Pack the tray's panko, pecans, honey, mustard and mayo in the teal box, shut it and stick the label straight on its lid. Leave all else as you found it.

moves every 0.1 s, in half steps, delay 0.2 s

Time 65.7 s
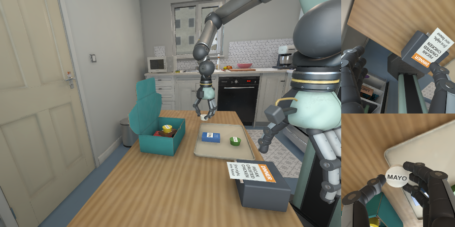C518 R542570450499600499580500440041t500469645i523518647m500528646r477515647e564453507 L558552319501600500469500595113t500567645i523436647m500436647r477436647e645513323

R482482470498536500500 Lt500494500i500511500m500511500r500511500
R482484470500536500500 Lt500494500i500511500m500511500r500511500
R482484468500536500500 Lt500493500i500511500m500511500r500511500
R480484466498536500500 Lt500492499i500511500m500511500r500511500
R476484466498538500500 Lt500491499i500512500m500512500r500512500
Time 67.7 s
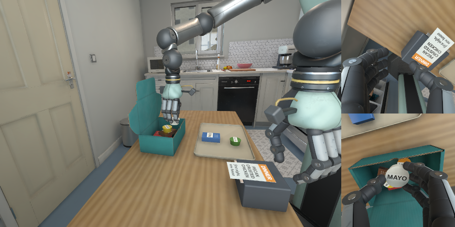C518 R499561412500600500453500412041t500469645i523518647m500528646r477515647e541463465 L558552318501600500469500595032t500527644i523477646m500477646r477477646e645513323

R502570502m500495499r500496498
R502548502t500507499m500496500r500496499
R502524500t500502500i500499500m500499500r500499500
R502510500500500500500t500499500i500501500m500501500r500501500
hold
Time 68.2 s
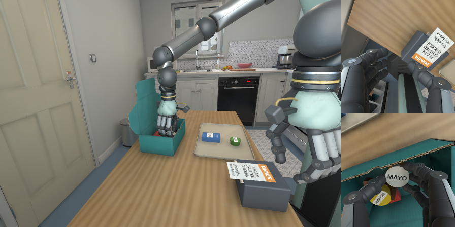C518 R497577411500600500446500416041t500469645i523518647m500527647r477515647e543470457 L558552319501600500469500595035t500527645i523474647m500474647r477474647e645513323

R504502500t500499500i500501500m500501500r500501500
Rt500499500i500502500m500502500r500501500
Rt500497500i500504500m500503500r500504500
Rt500492500i500509500m500507500r500510500
Ri500512500r500513500
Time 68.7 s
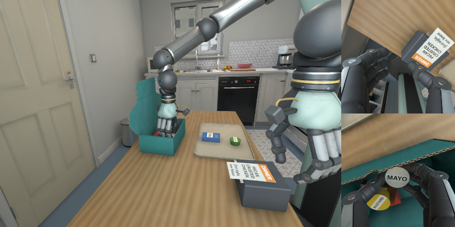C518 R497578411500600500446500416045t500467645i523520647m500529647r477516647e543470456 L558552318501600500469500595035t500527645i523474647m500474647r477474647e645513323

R502498500t500495500i500512500m500504500r500514500
Rt500499500m500501500r500511500
Rt500501500m500499500
Rt500502500
Rt500503500
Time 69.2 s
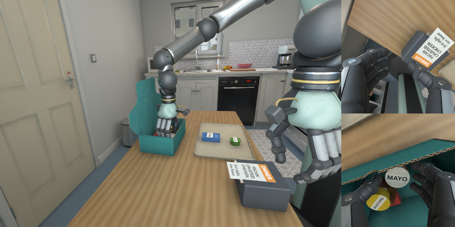C518 R497578411500600500446500416056t500461645i523533647m500535647r477533647e543470456 L558552318501600500469500595035t500527645i523474647m500474647r477474647e645513323

Rt500503500 L504498498
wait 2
L502498500
hold
R502488500e494490500
R502472500
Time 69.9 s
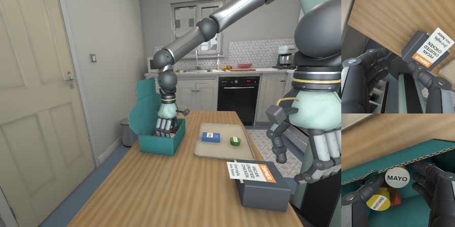C518 R497578411500600500446500416053t500464645i523534647m500534647r477534647e543470456 L558551318501600500469500595035t500527645i523474647m500474647r477474647e645513323

R502448500498496500500
R504428500494490500500
R510420502490482500500
R516422504486474500500
R524430506482470500500
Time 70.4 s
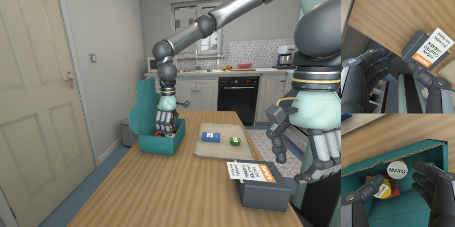C518 R497566411500600497451497413053t500464645i523534647m500534647r477534647e542464466 L558551318501600500469500595035t500527645i523474647m500474647r477474647e645514323

R530434506482468502500
R534434506482468502500
R538436506482468502500
R540438506482470504500
R542440508482470506500e527470558
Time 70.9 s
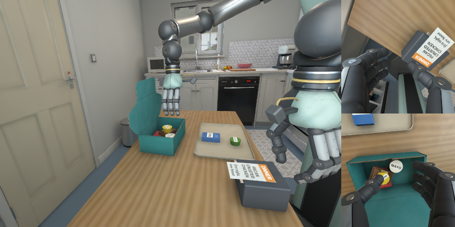C518 R505547412501598481478481404053t500464645i523534647m500534647r477534647e546456485 L558551318501600500469500595035t500527645i523474647m500474647r477474647e645514323

R540440508482470506500e526468554
R538444508482472506500e528472550
R534452506484476506500
R526464504490484506500
R514480500494492504500
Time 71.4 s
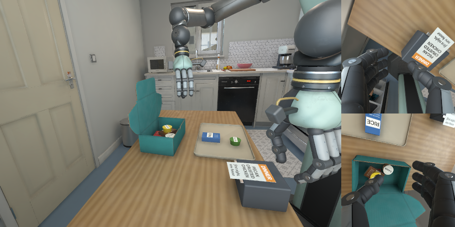C518 R515531414502594465507465407053t500464645i523534647m500534647r477534647e555448500 L558551318501600500469500595035t500527645i523474647m500474647r477474647e645514323

R506492498498496500500
hold
hold
hold
L502498500
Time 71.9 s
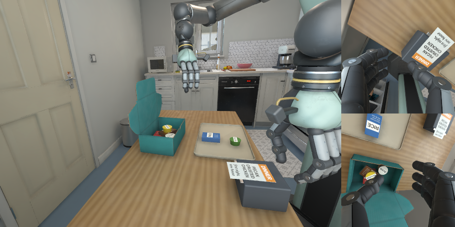C518 R518527414503592462513462409053t500464645i523534647m500534647r477534647e556447502 L558551318501600500469500595035t500527645i523474647m500474647r477474647e645514323

L494496500498504502500
L478490500496512506500
L460482502492522510500
L444474507486530514500
L430464509482538518500
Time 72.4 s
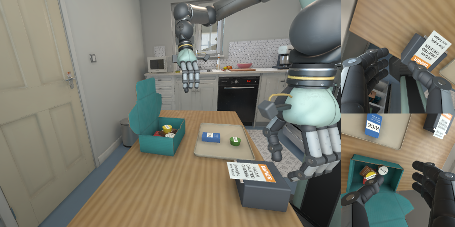C518 R518527415503592462513462408053t500464645i523534647m500534647r477534647e556447502 L553549319496600497477502597035t500527645i523474647m500474647r477474647e642513322

L418456513480546520500
L408448519476552520500
L398438525470560522500
L394432529464566524500
L396428535460568524500
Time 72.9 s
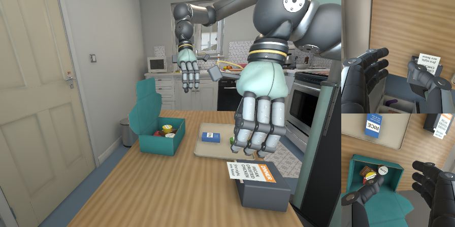C518 R518527415503592462513462408053t500464645i523534647m500534647r477534647e556447502 L528537323473595482521524595035t500527645i523474647m500474647r477474647e628509315

L396422541456572522500
L402422545452574520500
L406424549446576518500
L414428547442578517500e434438461
L426436543440574513500e442436465
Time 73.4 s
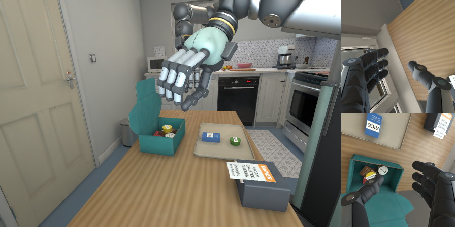C518 R518527415503592462513462408053t500464645i523534647m500534647r477534647e556447502 L499516335440576474563565543035t500527645i523474647m500474647r477474647e608495304

L436446537436570511500
L446456526434566507500
L454466512436562501500
L460472500436556499500e460424470
L466480486438550497500e464420468
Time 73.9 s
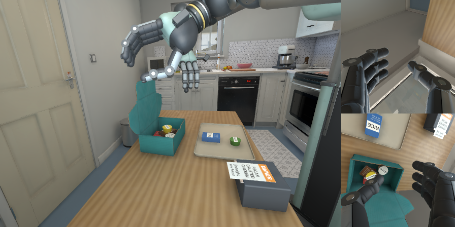C518 R518527415503592462513462408053t500464645i523534647m500534647r477534647e556447502 L480503343420556480559568456035t500527645i523474647m500474647r477474647e593476294

L472484472442544493500e472426474
L478486462446538490500e478430478
L484488458452530490500e484436480
L486490452456526490500e486442486
L490490452462520490500e490448488
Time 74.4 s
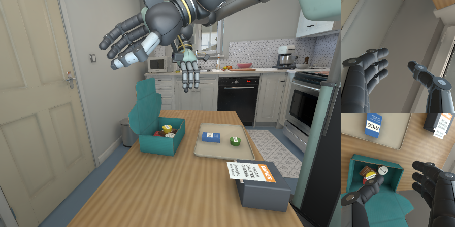C518 R518527414503592462513462408053t500464645i523534647m500534647r477534647e556447502 L472499336416552484534527410035t500527645i523474647m500474647r477474647e586455286

L492488454468516490500e492456492
L496490462476512492500e494466494
L500492470484508494500e496476496
L500494480490504496500
L502496492496502498500
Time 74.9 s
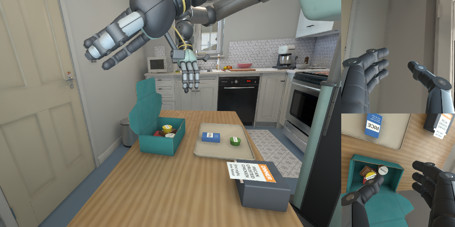C518 R518527415503592462513462408053t500464645i523534647m500534647r477534647e556447502 L470497325418554481521498402035t500527645i523474647m500474647r477474647e585444283

hold
hold
hold
B503498495
L502498498 B511491483
B521482466
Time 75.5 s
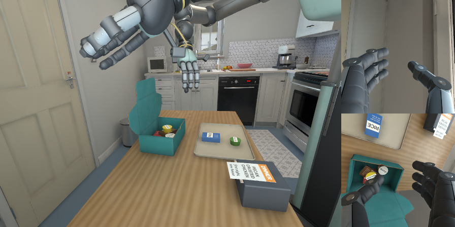C518 R518527415503592462513462408053t500464645i523534647m500534647r477534647e556447503 L469497324418554481520496402035t500527645i523474647m500474647r477474647e584444283

L494502506498500500500 B530473452
B535468442
B539464436
B540463433
B537465437
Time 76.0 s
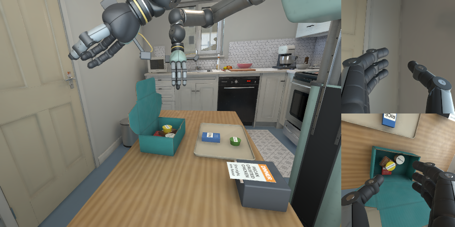C518 R503528450496593462495462408053t500464645i523534647m500534647r477534647e558447528 L438497370416554497501496400035t500527645i523474647m500474647r477474647e544444308

B532470444
B525477457
B516486472
B507494488
hold
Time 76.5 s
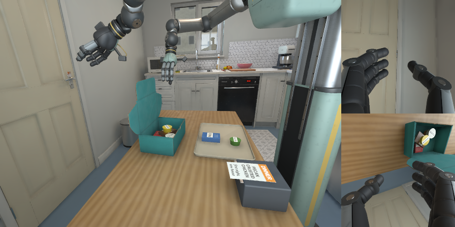C518 R498528486489592463479462410053t500464645i523534647m500534647r477534647e566447553 L420497419417554511483495401035t500527645i523474647m500474647r477474647e511443338

R504494492
hold
hold
hold
hold
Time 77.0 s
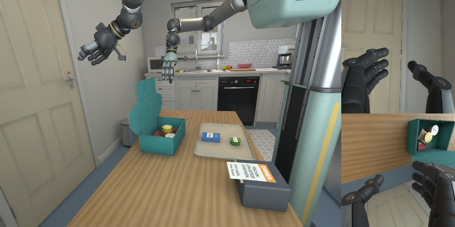C518 R498527486489592464478462410053t500464645i523534647m500534647r477534647e566447553 L420496420417554513482496402035t500527645i523474647m500474647r477474647e511443339

hold
hold
R504496496
R502500498
R500508500e496510498 L502506500e498508506
